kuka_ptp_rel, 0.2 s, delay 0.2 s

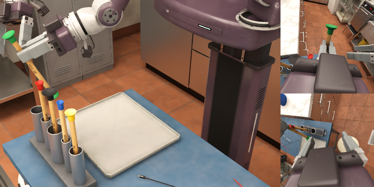R joints 12 40 22 68 55 39 -69, 642 -191 1095, 45 43 -78, 36 -89 -28, 94. L joints -21 35 27 83 0 -33 4, 659 -43 1146, 87 -33 -37, -33 -94 6, 11. Torso joints 832. Base. Camera 922 736 1554, -51 -65 -56, -78 62 -1

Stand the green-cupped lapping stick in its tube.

R: PTP_REL {A1 0.00, A2 -0.09, A3 0.05, A4 0.08, A5 0.05, A6 -0.03, A7 -0.07}
L: PTP_REL {A1 0.28, A2 2.16, A3 0.84, A4 -1.55, A5 -0.81, A6 -4.38, A7 -0.37}
L: GRIP(0.4)
